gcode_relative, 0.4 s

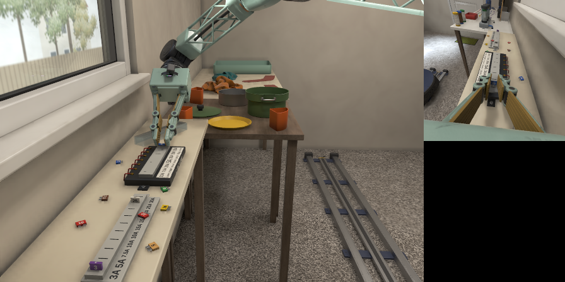R 946 -258 58, 1 81 -59, 100 -2 0, 18. Camera 734 696 376, 7 -94 -33, -100 -7 -1

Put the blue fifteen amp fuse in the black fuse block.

G91 G1 X0.1 Y-4.5 Z0.5 A0.0 B0.0 C0.0 S12.2
